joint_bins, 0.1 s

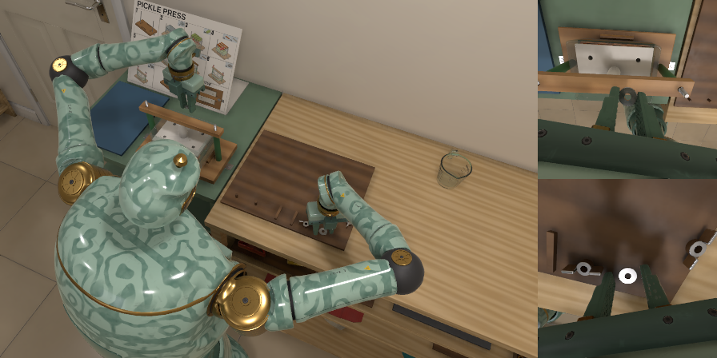R joints 111 46 -112 112 -114 88 -5, 469 -214 22, -1 0 -100, 68 -73 0, 35. L joints 131 55 -102 104 -113 122 9, 474 288 217, -1 0 -100, 4 -100 0, 22. Torso joints 260. Base. Camera -143 -439 1123, 49 34 -81, 59 -80 2

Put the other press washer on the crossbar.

128 128 128 128 128 128 128 82 128 128 128 128 128 128 128 0 128 128 128 128
